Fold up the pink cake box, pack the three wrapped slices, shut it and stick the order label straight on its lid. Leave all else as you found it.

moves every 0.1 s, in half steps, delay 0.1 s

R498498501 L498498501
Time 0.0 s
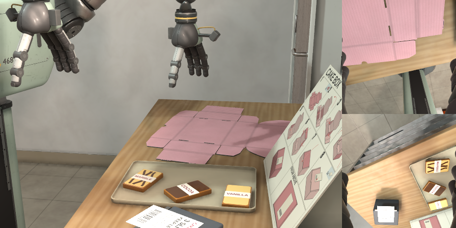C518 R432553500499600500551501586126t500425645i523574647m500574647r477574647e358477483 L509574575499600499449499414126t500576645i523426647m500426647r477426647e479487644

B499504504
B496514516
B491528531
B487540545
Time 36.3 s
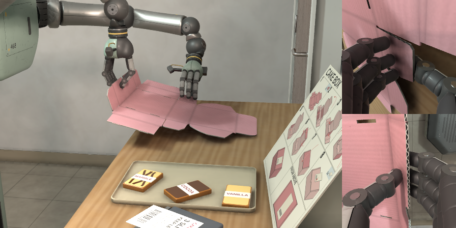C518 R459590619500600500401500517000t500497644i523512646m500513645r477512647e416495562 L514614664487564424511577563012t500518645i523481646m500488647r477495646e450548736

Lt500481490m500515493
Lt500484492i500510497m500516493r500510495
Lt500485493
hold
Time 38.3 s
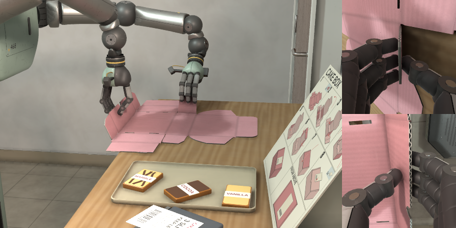C518 R455612619500600500401500517002t500495645i523515647m500515646r477514647e422507562 L514616660483571432519570568000t500510643i523491644m500495646r477497645e453544727

R480460501t500495499i500501499m500502500r500501499
R480448501500504500500t500493500i500503500m500504501r500503500
R482450500500508500500t500494500
R494466500500516500500t500490501i500506500m500506500r500505500
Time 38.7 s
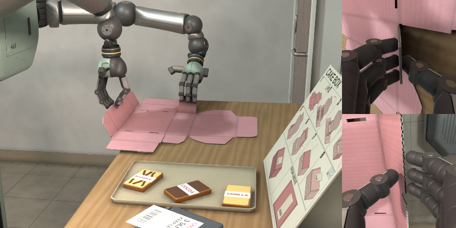C518 R452603620501600500402501519011t500489644i523517646m500518646r477516647e419503560 L514616660482571432519570568000t500510643i523491644m500495646r477497645e453544727

R509490498500524500500t500494501i500503500m500504500r500503500 Li500504499m500515493r500513494
R517500498500528500500t500492501i500506500m500506500r500505500
R516500497500528500500i500504500
R514498495500528500500t500493500i500506500m500507500r500506500
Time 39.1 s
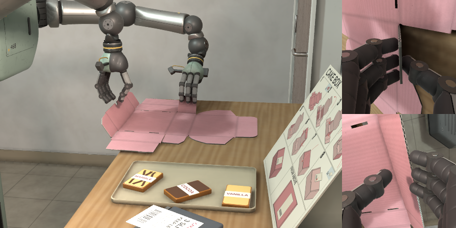C518 R454601620500600500407500536025t500481645i523523646m500524646r477521647e419502560 L514616660482571432519571568000t500510643i523491644m500495646r477497645e453544727

R516498497499528498500t500496500i500503500m500504500r500503500e506502510
R516500497499528498500t500494500i500505500m500506500r500505500e506502510
R516500497500528500500t500496500
R514500498500528500500t500494500i500506500m500506500r500506500
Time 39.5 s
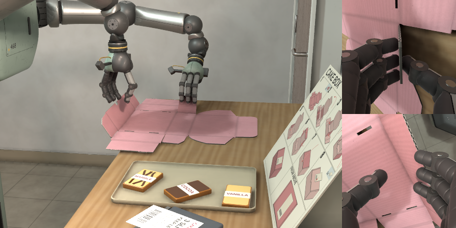C518 R458601619500600499417501555037t500475645i523528646m500530646r477526647e420502561 L514616660483571432519570568000t500510643i523491644m500495646r477498645e453544727

R516498497500528497500t500496500i500504500m500503500r500504500
R514498495499528498500t500494500i500506500m500505500r500506500
R514500495500528500500t500496500i500503500r500503500e503498513
R514500498500526500500t500494500i500506500m500506500r500506500e503496513
